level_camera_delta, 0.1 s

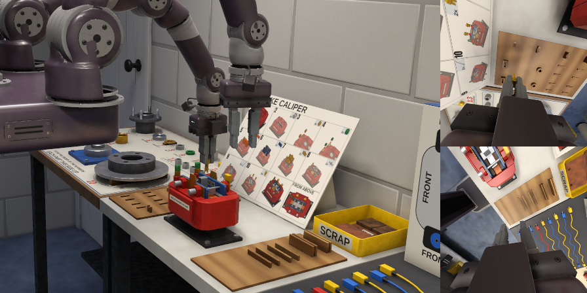R 59 301 1218, 1 100 0, 98 -1 22, 28. L -17 458 1637, 0 100 1, -84 1 -54, 9. Base. Camera 557, 1 25 97, 100 -4 0

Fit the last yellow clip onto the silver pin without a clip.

R500500500500500500500 L504476447499500501491 B500500500
